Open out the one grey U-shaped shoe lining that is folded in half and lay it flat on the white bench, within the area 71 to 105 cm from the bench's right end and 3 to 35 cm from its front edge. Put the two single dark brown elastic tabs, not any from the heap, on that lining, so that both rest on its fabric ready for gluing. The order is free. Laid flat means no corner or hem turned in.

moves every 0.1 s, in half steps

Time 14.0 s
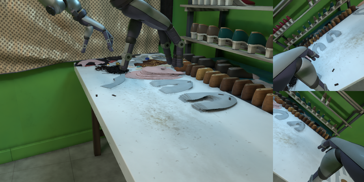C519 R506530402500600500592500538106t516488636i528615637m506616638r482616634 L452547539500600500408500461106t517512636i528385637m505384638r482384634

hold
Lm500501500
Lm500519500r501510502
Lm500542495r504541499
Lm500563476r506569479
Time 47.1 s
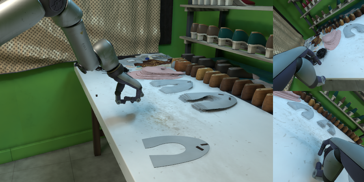C519 R488595492493600497594508532005t517532613i525570615m505536598r489530588 L414545601500600500432500427018t516477637i525421638m505464599r489469588

R429504583501508496500
R431506579501508496500
R430506581501508496500
R430506581501508496500
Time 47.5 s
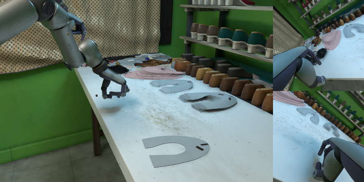C519 R472596509496600498596505526005t517532613i525570615m505536598r489530588 L414545601500600500432500427018t516477637i525421638m505464599r489469588

R427506584501508496500
R430506581502508494500
R432504582502508494500
R432504582501508496500
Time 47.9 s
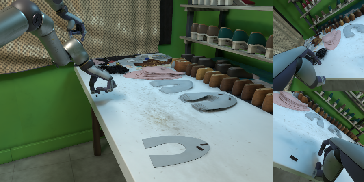C519 R456597528499600500598501520005t517532613i525570615m505536598r489530588 L414545601500600500432500427018t516477637i525421638m505464599r489469588

R452504555
R479502522501500498500
R499500504501500498500
hold
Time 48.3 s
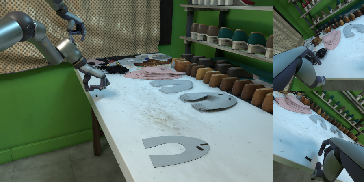C519 R450598535500600500598500518005t517532613i525570615m506536598r489530588 L414545601500600500432500427018t516477637i525421638m506464599r489469588

hold
R498510510
R495524526
R494532528
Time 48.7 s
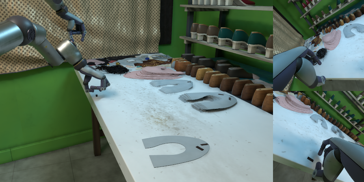C519 R449600537500600500598500518005t517532613i525570615m506536598r489530588 L414545601500600500432500427018t516477637i525421638m505464599r489469588

R496530522
R497526514
R498526506
R501514503
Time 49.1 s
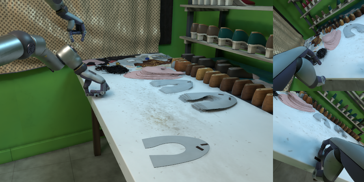C519 R449606540500600500598500518004t517532613i525569614m506536598r489530588 L414545601500600500432500427018t516477637i525421638m505464599r489469588

hold
R500506500
hold
Rt500501500i500500501
Rt500505500i500496501
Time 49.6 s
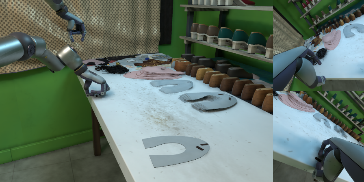C519 R449606541500600500598500518004t517532613i525569613m505536598r489530588 L414545601500600500432500427018t516477637i525421638m506464599r489469588

hold
Rt500504500i500496501
Ri500496501
Rt500502500i500496500
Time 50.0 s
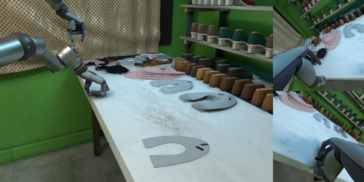C519 R449606541500600500598500518000t517537613i524563613m506536598r489530588 L414545601500600500432500427018t516477637i525421638m506464599r489469588

Rt500502500i500496500
Rt500503500i500496501
Rt500504500i500496501
Rt501500500i500501501
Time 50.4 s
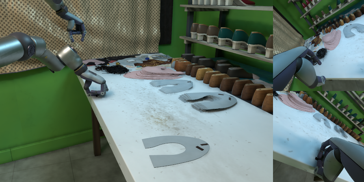C519 R449606541500600500598500518000t517539613i524558614m505536598r489530588 L414545601500600500432500427018t516477637i525421638m505464599r489469588

R499506497t500501499i500500499m500499498r500500498
Rt501502498i500499498m500498495r500498495
Rt500503499i500497499m500498495
Rm500498495r500499495
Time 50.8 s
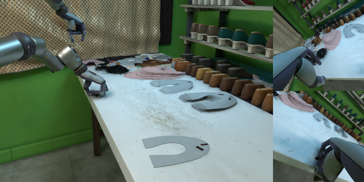C519 R449607541500600500598500518000t517540613i524559613m506535594r489529584 L414545601500600500432500427018t516477637i525421638m506464599r489469588

Rm500498495r500499495
Rt500502498m500498495r500499495
Rm500498495r500499495
Rm500499495r500499495
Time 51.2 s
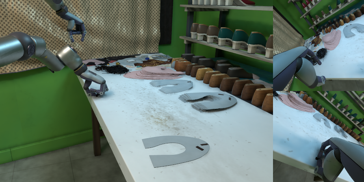C519 R449606541500600500598500518000t517540613i524559613m506532588r489528578 L414545601500600500432500427018t516477637i525421638m506464599r489469588

R501500498
R501492498m500500497r500500497
R501484498m500500497r500501498
R500480500
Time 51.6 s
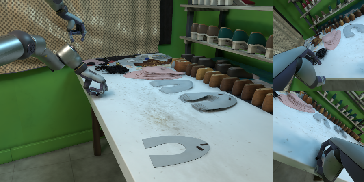C519 R449605540500600500598500518000t517541612i524559614m505532583r489528574 L414545601500600500432500427018t516477637i525421638m506464599r489469588

R506468494
R514450484
R532450465
R548468445
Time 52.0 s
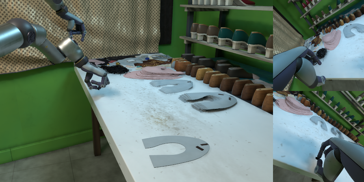C519 R453596537501600500598499518000t517541612i524560615m505532582r489528573 L414545601500600500432500427018t516477637i525421638m506464599r489469588

R561484433499498502500
R565494426
R566500424500498500500
R566500424
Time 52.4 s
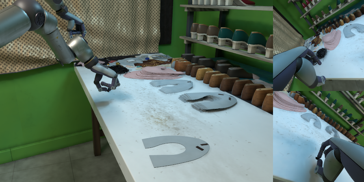C519 R466594521500600500598500520000t517541612i524560615m506532582r489528573 L414545601500600500432500427018t516477637i525421638m505464599r489469588

R566502424500498500500
R565502428
R567500427
R567500427500498500500t500500501i500496496r500500499
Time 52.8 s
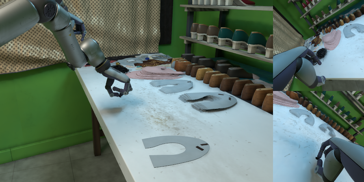C519 R481594505500600500598500521000t517541612i524560615m505532582r489528573 L414545601500600500432500427018t516477637i525421638m506464599r489469588

R568500423
R565500426500498500500
R565500426
R565502426500498500500t500502498i500497499
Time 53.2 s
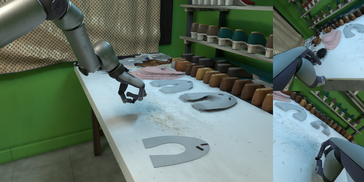C519 R496594489500600500598500522000t517540614i524559613m505532582r489528572 L414545601500600500432500427018t516477637i525421638m505464599r489469588

R568500425
R568500425500498500500
R565500426
R565500426500498500500
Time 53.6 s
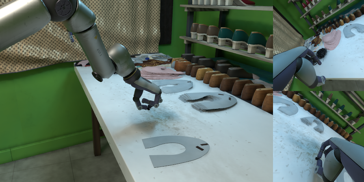C519 R511595473500600500597500524000t517540613i524559614m506532582r489528572 L414545601500600500432500427018t516477637i525421638m506464599r489469588

R567500427
R567500427500498500500
R565500426
R566500424
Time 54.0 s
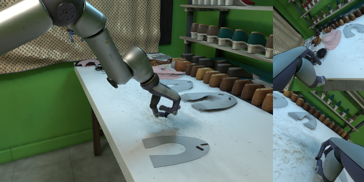C519 R526594457500600500597500525000t517540613i524559614m506532582r489528572 L414545601500600500432500427018t516477637i525421638m505464599r489469588

R565502426500498500500
R567502427
R560510435
R550520444
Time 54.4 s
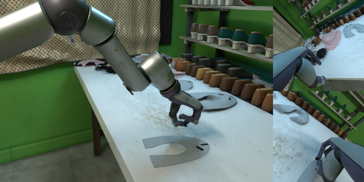C519 R540596441500600500597500526000t517541613i524559614m506532582r489528572 L414545601500600500432500427018t516477637i525421638m506464599r489469588

R538530459
R529540468500500500500
R517538483
R510528491
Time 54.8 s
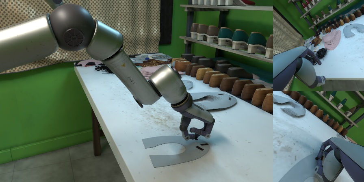C519 R546603434499600500597500526000t517541613i524559614m506532582r489528572 L414545601500600500432500427018t516477637i525421638m505464599r489469588

R503514497
hold
R499502502
hold
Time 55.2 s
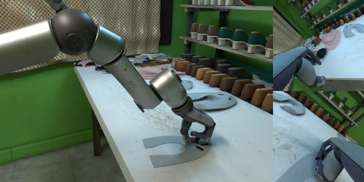C519 R547605434500600500597500526000t517541613i524559614m506532582r489528572 L414545601500600500432500427018t516477637i525421638m505464599r489469588

R500500500t500501499
Ri500499499
Rt500499500i500501500
hold
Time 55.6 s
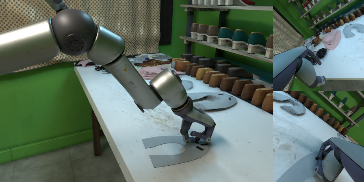C519 R547605434500600500597500526000t517540613i524559614m506532582r489528572 L414545601500600500432500427018t516477637i525421638m506464599r489469588

Rt500497501i500502500
Rt500494501i501507500m500501507r500501507
Rt500496500m500503510r500502510
Rt500498499m500503510r500502511
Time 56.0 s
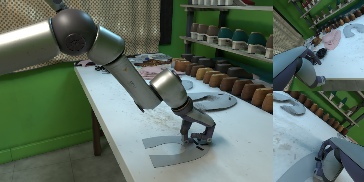C519 R547605434500600500597500526000t517535614i524566614m506534590r489529580 L414545601500600500432500427018t516477637i525421638m506464599r489469588

Rm500503509r500501508
R498484499m500502506r500501506
R492460497t500499500i500501500
R485444495t500494500i501507500m500501502
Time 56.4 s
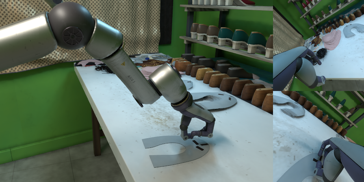C519 R546599433500600500597500526001t517534613i525567614m506536597r489531588 L414545601500600500432500427018t516477637i525421638m505464599r489469588

R476442491t500490502i501512500
R456442486t500491502
R434440478
R423442472
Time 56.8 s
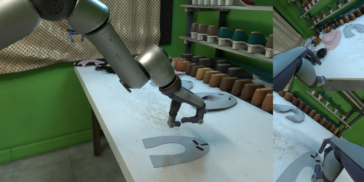C519 R535586429501600500597499526017t517524615i526579614m505536598r489531588 L414545601500600500432500427018t516477637i525421638m505464599r489469588

R417444470
R417446472
R415444471
R415444471
